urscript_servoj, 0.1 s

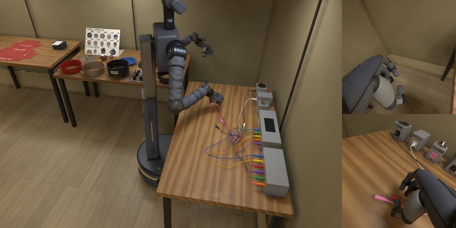R joints -15 43 -24 126 15 -50 52, 373 -170 897, 2 34 -94, 100 0 2, 12, tips 17 28 106, 17 66 108, 6 44 74, -10 40 66, -21 39 60. L joints -11 35 17 128 35 -78 42, 442 350 1024, 14 -31 -94, -91 -42 0, 12, tips 17 -27 107, 17 -66 108, 6 -44 74, -10 -40 66, -21 -39 60. Torso joints 831. Base. Camera -182 -1757 2032, 11 79 -60, 99 -14 -1
servoj([-0.2690, 0.7513, -0.4234, 2.2047, 0.2639, -0.8692, 0.9057]) # right
rq_move(223) # right
set_thumb([0.017, 0.028, 0.106]) # right
set_index([0.017, 0.066, 0.108]) # right
set_middle([0.006, 0.044, 0.074]) # right
set_ring([-0.010, 0.040, 0.066]) # right
set_little([-0.021, 0.039, 0.060]) # right
servoj([-0.1954, 0.6145, 0.2951, 2.2400, 0.6110, -1.3664, 0.7317]) # left
rq_move(222) # left
set_thumb([0.017, -0.027, 0.107]) # left
set_index([0.017, -0.066, 0.108]) # left
set_middle([0.006, -0.044, 0.074]) # left
set_ring([-0.010, -0.040, 0.066]) # left
set_little([-0.021, -0.039, 0.060]) # left
set_torso([0.831])
set_base([0.000, 0.000, 0.0000])

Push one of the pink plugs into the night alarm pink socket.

servoj([-0.2190, 0.7733, -0.4887, 2.1419, 0.3382, -0.8085, 0.8304]) # right
rq_move(222) # right
set_thumb([0.017, 0.028, 0.107]) # right
set_middle([0.006, 0.044, 0.073]) # right
set_middle([0.007, -0.044, 0.074]) # left
set_base([0.000, 0.000, 0.0004])
